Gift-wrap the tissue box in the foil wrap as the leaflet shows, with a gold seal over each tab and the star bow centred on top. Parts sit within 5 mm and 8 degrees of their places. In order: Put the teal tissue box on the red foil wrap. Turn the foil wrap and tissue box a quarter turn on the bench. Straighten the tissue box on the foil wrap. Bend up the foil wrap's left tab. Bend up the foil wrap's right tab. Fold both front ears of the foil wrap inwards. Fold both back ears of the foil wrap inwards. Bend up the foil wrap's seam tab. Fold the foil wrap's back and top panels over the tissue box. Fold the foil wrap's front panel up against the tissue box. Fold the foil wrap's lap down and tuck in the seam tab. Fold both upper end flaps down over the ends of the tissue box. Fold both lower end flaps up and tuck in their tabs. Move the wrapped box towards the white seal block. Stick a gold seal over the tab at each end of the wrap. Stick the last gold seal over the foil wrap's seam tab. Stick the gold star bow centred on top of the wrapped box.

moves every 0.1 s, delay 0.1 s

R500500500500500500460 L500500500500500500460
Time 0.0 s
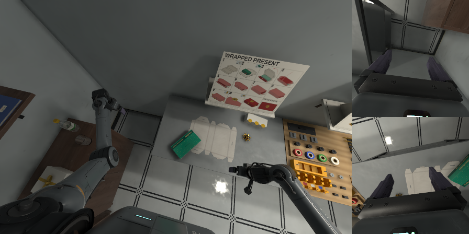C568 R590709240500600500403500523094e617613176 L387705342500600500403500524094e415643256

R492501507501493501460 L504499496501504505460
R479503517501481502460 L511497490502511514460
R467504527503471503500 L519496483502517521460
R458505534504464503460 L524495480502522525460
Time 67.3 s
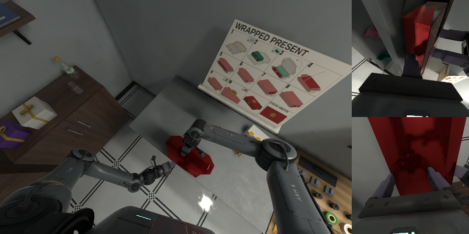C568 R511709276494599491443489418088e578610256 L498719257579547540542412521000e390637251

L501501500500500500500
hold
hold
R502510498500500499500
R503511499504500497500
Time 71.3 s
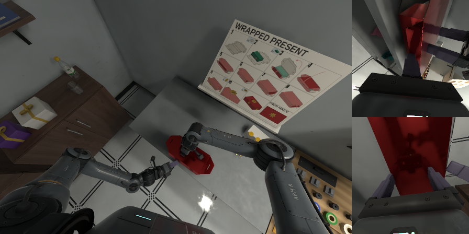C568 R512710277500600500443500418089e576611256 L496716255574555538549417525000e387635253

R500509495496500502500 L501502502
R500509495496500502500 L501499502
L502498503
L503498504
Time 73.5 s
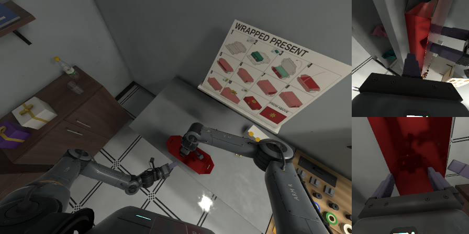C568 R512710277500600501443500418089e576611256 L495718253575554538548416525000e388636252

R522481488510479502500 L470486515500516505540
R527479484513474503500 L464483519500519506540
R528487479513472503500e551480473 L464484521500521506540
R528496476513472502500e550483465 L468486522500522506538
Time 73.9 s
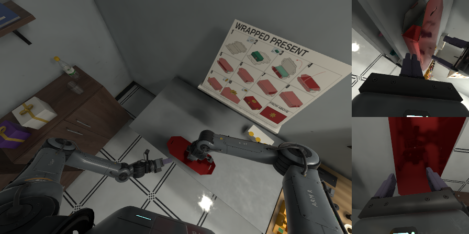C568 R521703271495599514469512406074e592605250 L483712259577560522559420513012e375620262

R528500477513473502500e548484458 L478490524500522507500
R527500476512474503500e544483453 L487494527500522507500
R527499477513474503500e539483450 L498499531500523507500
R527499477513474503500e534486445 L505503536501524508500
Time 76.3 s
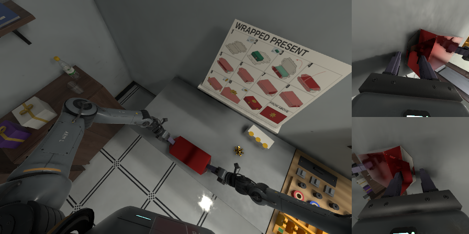C568 R549718246449578535565562456049e624600202 L485718289551578465565438456049e405603293

R493493505508500512500 L508494495493500488500
R494491504510500515500 L506491496490500484500
R493491504511500516495 L506491495489500484496
R493490505509500514500 L506491496491501487500
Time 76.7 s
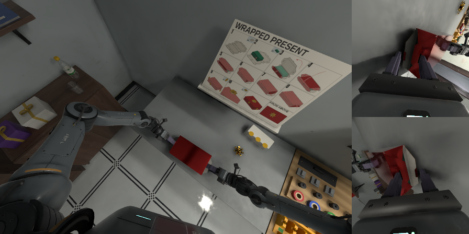C568 R547715247437565543554576464049e623603201 L487715287563565457554424464049e403607291

R494490505507500510488 L506490496494501490488
R495490505505500506500 L507490496496500493500
R495490505503500504493 L505492497497500496481
R495491504503500504500 L505492497497500496500
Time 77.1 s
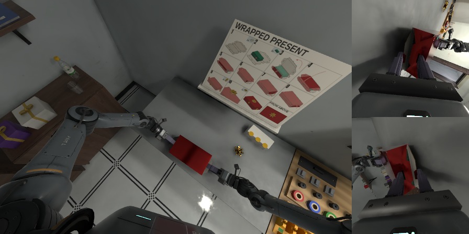C568 R545712248429552548543585471031e622606199 L489712286571552452543415471032e403610288

R496491503503500505494 L505492497497500495490
R495491503504500506500 L505491496496500494490
R496491503505500507496 L504491497495500493500
R495491504505500508500 L505491497495500492500
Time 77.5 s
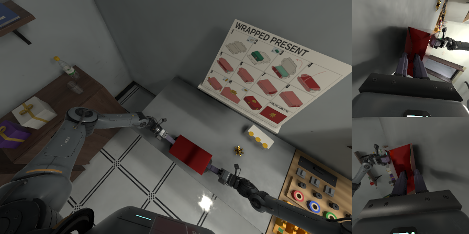C568 R544708249426544550537590475020e622606198 L490709285574545450537411475019e402611288

R496491504505500508497 L505491497495500492497
R495490504506500508500 L505491496494500492500
R495490503506500508500 L505490497494500492500
R495491503506500508500 L504491497494501491500
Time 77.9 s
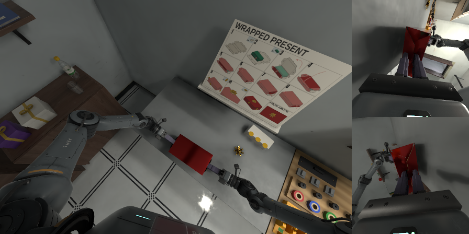C568 R543705250421532553527595482016e620609197 L491705285579532447527405482016e402614286

R496492503506500508500 L505492497494501491500
R496493503506500509500 L505493496494500492500
R496493503506500509500 L504494496494500491500
R495494503506500509500 L504494496494500491500
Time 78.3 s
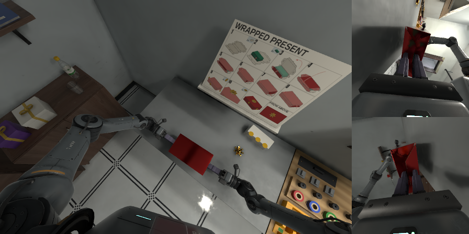C568 R543702250418518555515598490016e618614195 L491702285582518445515402490016e404618283

R495494504506500509500 L506494496494500491500
R494495504505500507500 L505496496496501493500
hold
R495500505498500497500 L506501496502500503500
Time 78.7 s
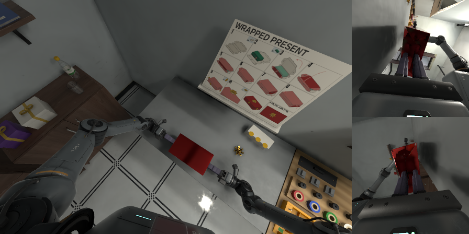C568 R542701250417506556505600497017e613620194 L491701285583507444505400496017e407623280

R496505504493500490500 L505505497507500510500
R497507504490500486500 L504507498510501514500
R497508503489500484500 L503508498510501515500
R497508501489500484500 L503508497511500516500
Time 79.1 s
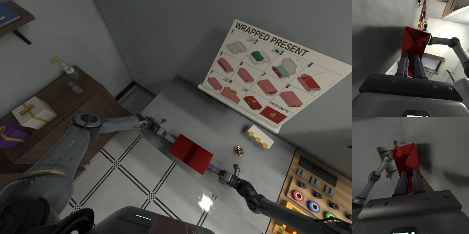C568 R543704250420526554521597486016e618613196 L491704285580526446522403485016e404618284

R497507501489500484500 L503508497511500516500
R497507501489500484500e508482509 L502508498511501516500
R498507502490499484500 L502508498511501516500
R499507502490499485500 L502507498510501515500
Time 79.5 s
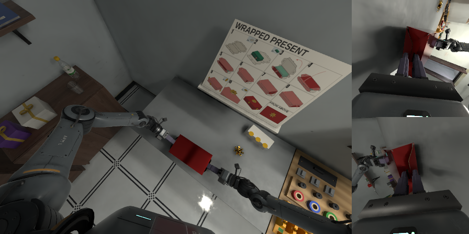C568 R544708249430553548544585470015e623604198 L490708286570553453544415470015e401609289

R499507501490500485500 L501508498510501515500
R499504501493500489500 L501505499507500511500
L502501498503500504500
R497499502499500499500
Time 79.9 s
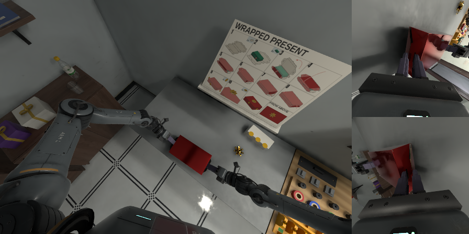C568 R545710249441571540559571461016e624600200 L490711286559571461559429461015e402603292

hold
hold
R498502503498500496500 L503502499503501504500
R498506502494500492500 L502506499506501509500
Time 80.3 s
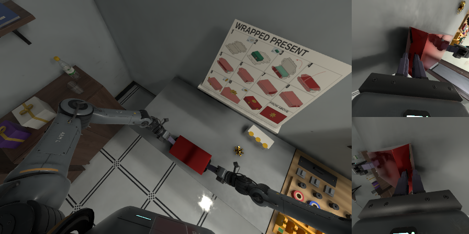C568 R545711248443572539560569460016e624599201 L489711286558572461560430460016e402603292

R498507503493500490500 L502507500507500511500
R498506502493500490500 L502507499507500510500
R497505502496500494500 L502505498504500506500
R497504503 L503504498
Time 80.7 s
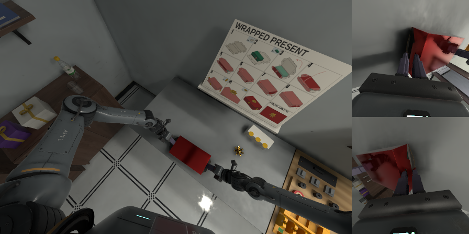C568 R545714248454584531569555453015e624600205 L489714286546584470569445453015e406601294

R499501504 L504502499
R500500506 L506500501
R501500507 L507500502
R501500507 L506500502
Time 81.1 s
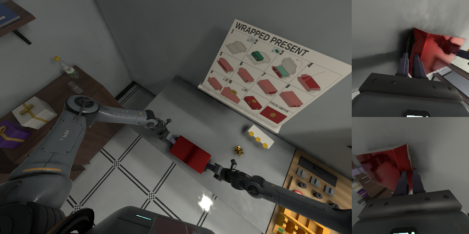C568 R546715249455584530569554453015e623600206 L490715288545584470570446453015e408602294

R499500505
L504500499
R498500504
hold
